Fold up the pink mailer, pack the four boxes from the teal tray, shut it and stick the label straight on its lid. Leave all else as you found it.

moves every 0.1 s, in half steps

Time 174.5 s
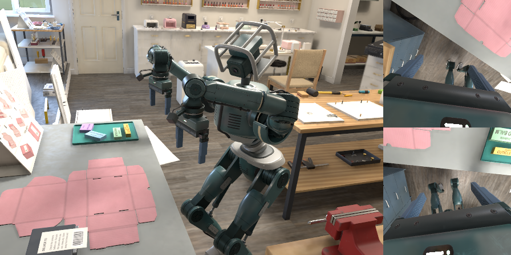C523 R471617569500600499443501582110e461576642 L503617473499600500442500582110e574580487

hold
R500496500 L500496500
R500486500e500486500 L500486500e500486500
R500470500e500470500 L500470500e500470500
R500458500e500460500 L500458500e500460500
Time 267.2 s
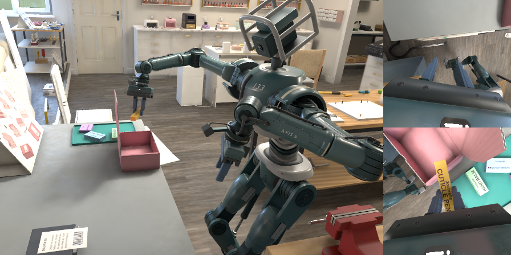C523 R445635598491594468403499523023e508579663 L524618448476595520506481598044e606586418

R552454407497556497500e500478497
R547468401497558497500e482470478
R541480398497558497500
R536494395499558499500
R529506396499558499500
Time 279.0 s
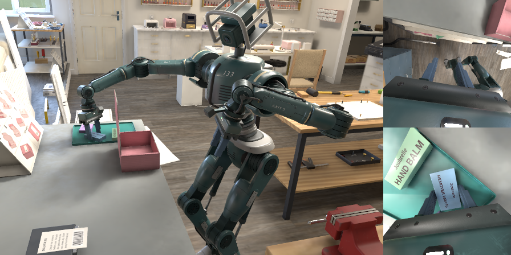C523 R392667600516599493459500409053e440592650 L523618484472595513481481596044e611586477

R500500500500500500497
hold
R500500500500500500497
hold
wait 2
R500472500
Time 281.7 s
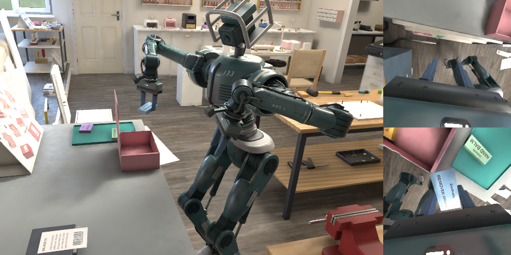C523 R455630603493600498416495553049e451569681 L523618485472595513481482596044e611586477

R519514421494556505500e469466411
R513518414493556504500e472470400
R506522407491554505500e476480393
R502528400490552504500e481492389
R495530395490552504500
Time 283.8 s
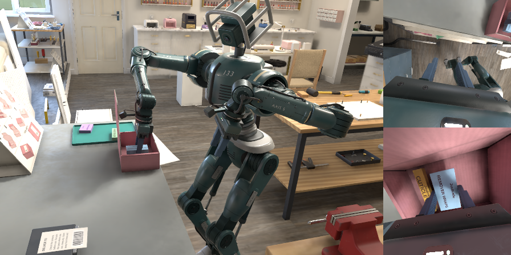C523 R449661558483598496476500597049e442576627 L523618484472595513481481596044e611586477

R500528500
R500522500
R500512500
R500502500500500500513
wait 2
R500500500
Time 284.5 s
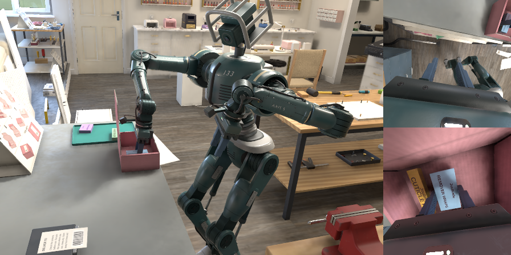C523 R449666558483598495476500597049e442579627 L523618484472595513481481596044e611586477

hold
hold
hold
hold
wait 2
R500458500e503472506
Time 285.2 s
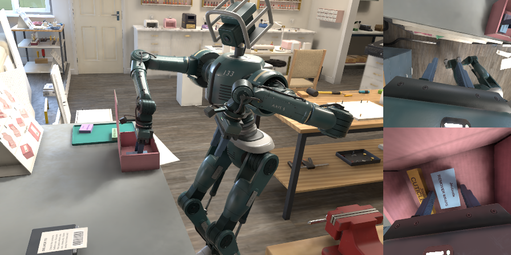C523 R449666558483598495476500597062e442579627 L523618484472595513481481596044e611586477

R500418500e505450511
R501402501e506446519
R502408511500502500500
R504426545500512500500
R509442580501522499503
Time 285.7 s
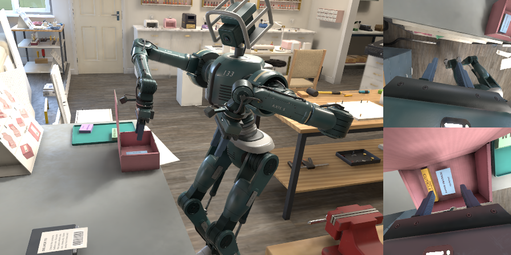C523 R450643562483598496479501598062e443566635 L523618484472595513481481596044e611586477

R511452599501528499500
R511456605500532500500e511472597
R506460609500536500500e518478604
R499462610501538499503e524490607
R488464613501542499500e531502608
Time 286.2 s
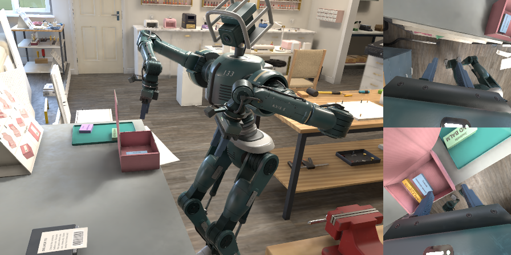C523 R452631591482598501510501600068e447560662 L523618484472595513481481596044e611586477

R478468611501546499500
R466472606501550499500
R452480600501552499504
R435488589503554500500
R420498575503556500500
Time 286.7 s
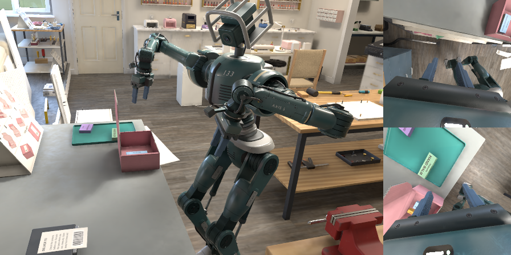C523 R441624618485599508553501585072e456568688 L523618485472595513481481596044e611586477

R406508558501556499500e509514519
R395516543501554499504e496502496
R389524525501552501500e482492473
R388532509501548501500e469494452
R387534496501542501500e461498438
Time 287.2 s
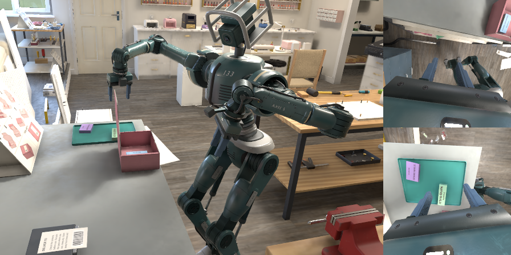C523 R414628628492599515587500549076e454569686 L524618485472595513481481596044e611586477

R387538488501540501500e459496424
R389542478501536501500
R392542473500532503500
R402540471500528503500
R412536476500524503500
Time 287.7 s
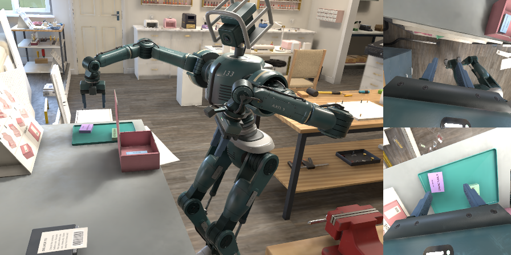C523 R385639623498598517598499519076e443572662 L523618484472595513481481596044e611586477

R430530478500518503500
R462518486500510503500
hold
hold
hold
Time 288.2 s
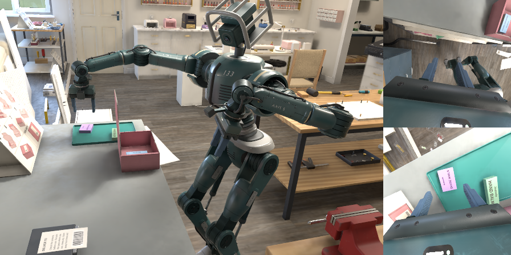C523 R376642620498599517600500510076e440577650 L524618485472595513481481596044e611586477

hold
hold
R499532501500498500500
R499564501500498500497
R500574503501498499500e498528489
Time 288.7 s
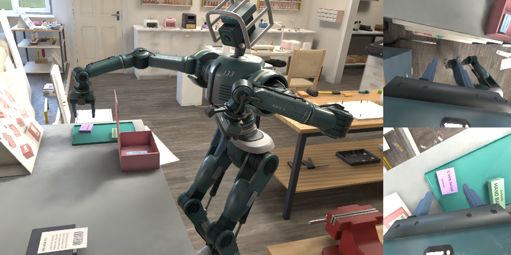C523 R376651620498598517599500511073e440581650 L523618485472595513481481596044e611586477

R500562503500498500500
R500548503
R500542506
R498538507
R500536506
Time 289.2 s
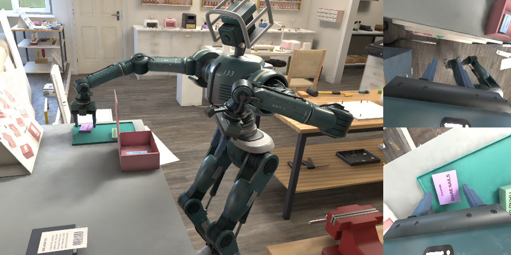C523 R376664621498598517599500512073e440587648 L523618485472595513481481596044e611586477

R500520503
hold
hold
R500500500500500500497
hold
hold
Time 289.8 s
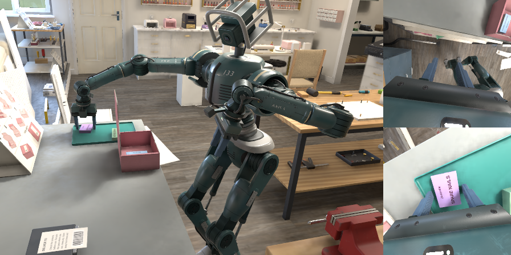C523 R376666622498599517599500512070e440589648 L523618484472595513481481596044e611586477

R500500500500500500497
hold
R500500500500500500497
hold
R500500500500500500497
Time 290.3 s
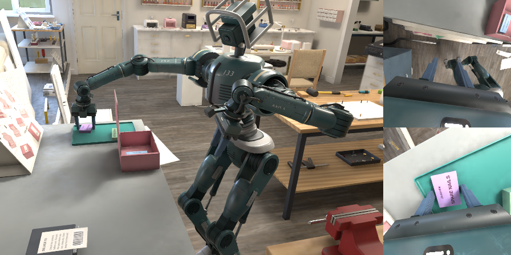C523 R376666622498599517599500512064e440589648 L523618484472595513481481596044e611586477

hold
R500500500500500500497
hold
R500500500500500500497
hold
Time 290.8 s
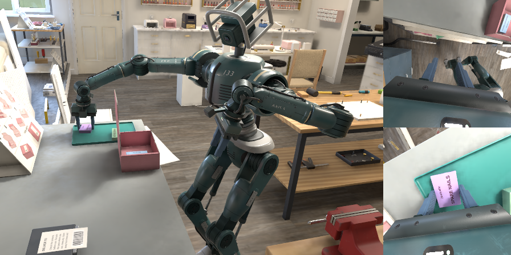C523 R376666622498599517599500512055e440589648 L523618484472595513481481596044e611586477

R500500500500500500497
hold
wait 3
R500472500
R504442502500498500500
R527424505500492500500
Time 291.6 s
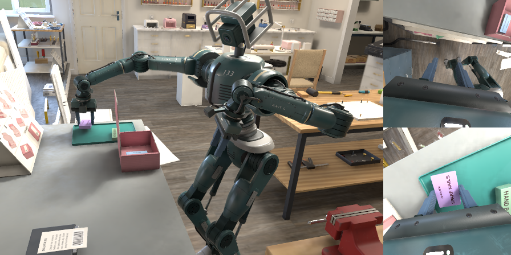C523 R377658622497598517599500513054e440585650 L523618484472595513481481596044e611586477

R553422510500484500500e517432577
R572420515500478500500
R582418517501474499500
R586418515501472499500
R589418513499470499500
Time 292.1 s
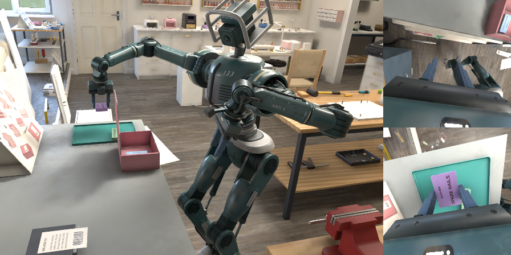C523 R397636626493598516594501535054e447571673 L523618484472595513481481596044e611586477

R589422507499468499500
R591426500501466499500
R594428492501464499500e528484539
R597432486501460499500e526480531
R597440475501456499500
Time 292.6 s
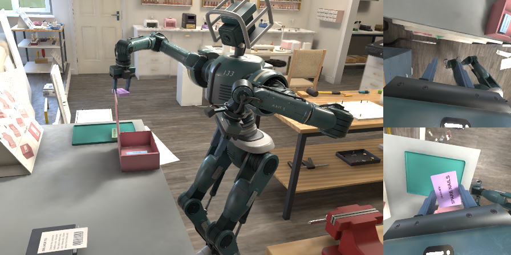C523 R422616624487598513576501565054e456566687 L523618485472595513481481596044e611586477

R597450461500450497500
R594466445500448497500
R588482431501446499500
R580502416501446499500e482460443
R567520407501448499500e477462426
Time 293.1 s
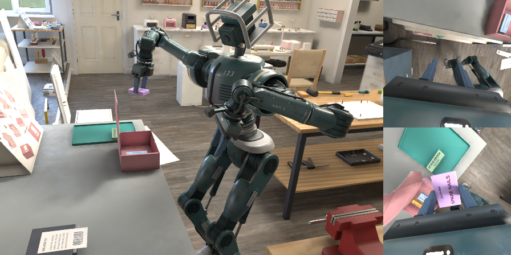C523 R446611607483598507537500593054e455559680 L524618485472595513481481596044e611586477

R551536403500450497500e472474414
R541548398500454497500e469486403
R529558396499458499500e469496397
R520564396499462499500
R513568400499466499500
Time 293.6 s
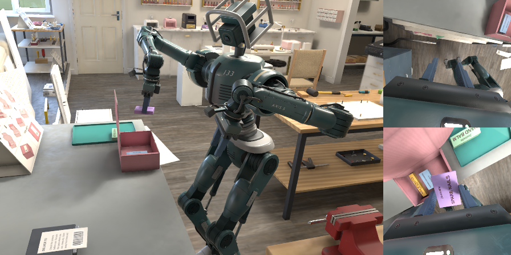C523 R454625580482598500498499600054e447555654 L523618484472595513481481596044e611586477

R506572401499468499500
R503576401497468500500
R503570410499472501500
R503544442500482500500e500522442
R502518476e502506479
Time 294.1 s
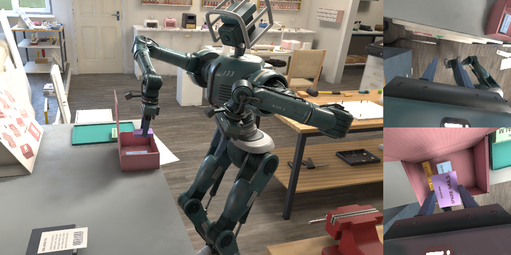C523 R455640560483598497475499597054e444564631 L523618484472595513481481596044e611586477

Re500500497
R499500499497500500500
hold
R500502500
hold
hold
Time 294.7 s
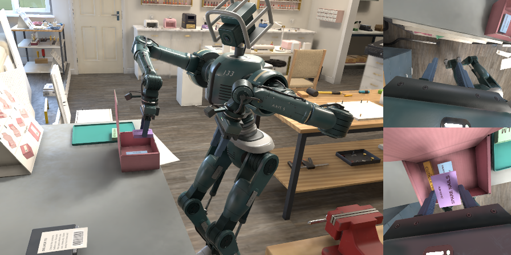C523 R455640560483598495475500597054e444564631 L523618485472595513481481596044e611586477

R480522494
R464544488
R471562492
R487566495
R496560498e498528483
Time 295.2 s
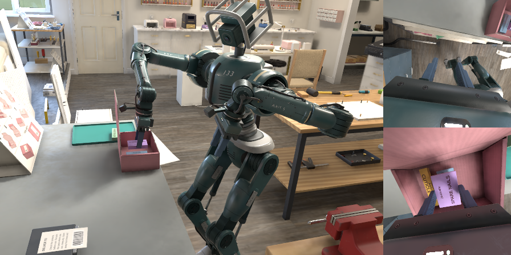C523 R449654558483599495475500597054e443571629 L523618485472595513481481596044e611586477

R499548499
R500534500
R501526501
R500514500
R500504500500500500513
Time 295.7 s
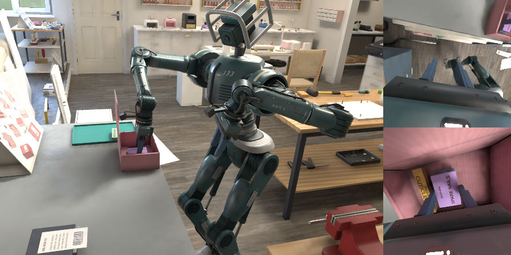C523 R449662558483598495475500597054e442576627 L523618484472595513481481596044e611586477

hold
hold
R500500500
hold
hold
R500458500
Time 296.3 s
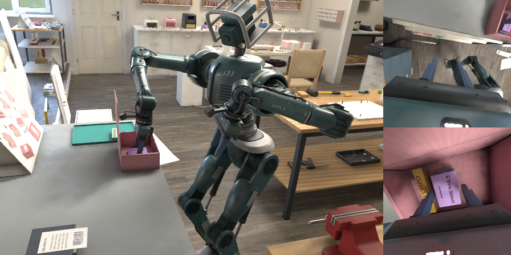C523 R449661558483599496475500597067e442576627 L523618484472595513481481596044e611586477

R500418503
R502408517501494501500e506446533
R505420537501488501500e506450550
R508432567500480500500e502464581
R513444595500472500497e504474612
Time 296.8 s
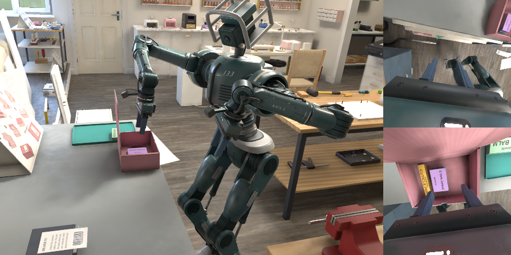C523 R451639569483598493464500593066e443564640 L523618484472595513481481596044e611586477

R508452608500464500500e510486628
R501456609503458500500e520498635
R494456607503452500500e530512640
R487460606501448501500e541526637
R477466596501446501500
